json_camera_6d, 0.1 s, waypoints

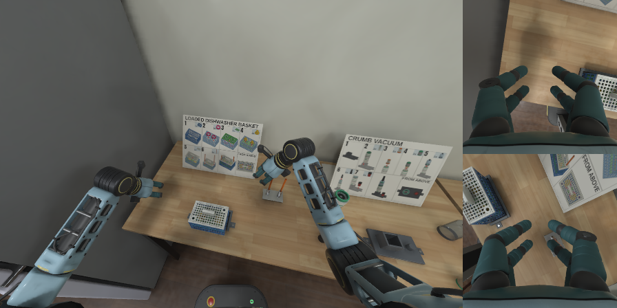R 122 84 653, -34 44 83, 59 -59 55, 24, tips 19 -20 131, 19 20 131, -19 20 131, -19 -20 131. L -316 149 641, 0 34 94, 100 0 0, 36, tips 19 26 131, 19 -26 131, -19 -26 131, -19 26 131. Base. Head 0 47. Camera 926, 0 -68 -73
{"right": {"position": [0.122, 0.084, 0.653], "rotation": [-0.730, -0.681, 0.060, 0.592, -0.585, 0.554], "gripper": 0.024, "thumb": [0.019, -0.020, 0.131], "index": [0.019, 0.020, 0.131], "middle": [-0.019, 0.020, 0.131], "ring": [-0.019, -0.020, 0.131]}, "left": {"position": [-0.316, 0.149, 0.641], "rotation": [0.003, -0.939, 0.343, 1.000, 0.003, 0.000], "gripper": 0.036, "thumb": [0.019, 0.026, 0.131], "index": [0.019, -0.026, 0.131], "middle": [-0.019, -0.026, 0.131], "ring": [-0.019, 0.026, 0.131]}, "base": [0.000, 0.000, 0.000], "head": [0.000, 0.820]}

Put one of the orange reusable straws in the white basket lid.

{"right": {"position": [0.158, 0.072, 0.666], "rotation": [-0.700, -0.711, 0.061, 0.626, -0.572, 0.530], "gripper": 0.024, "thumb": [0.019, -0.020, 0.131], "index": [0.019, 0.021, 0.131], "middle": [-0.019, 0.021, 0.131], "ring": [-0.019, -0.020, 0.131]}, "left": {"position": [-0.316, 0.149, 0.641], "rotation": [-0.007, -0.939, 0.345, 1.000, -0.005, 0.007], "gripper": 0.036, "thumb": [0.019, 0.026, 0.131], "index": [0.019, -0.026, 0.131], "middle": [-0.019, -0.026, 0.131], "ring": [-0.019, 0.026, 0.131]}, "base": [0.000, 0.000, 0.000], "head": [0.002, 0.820]}
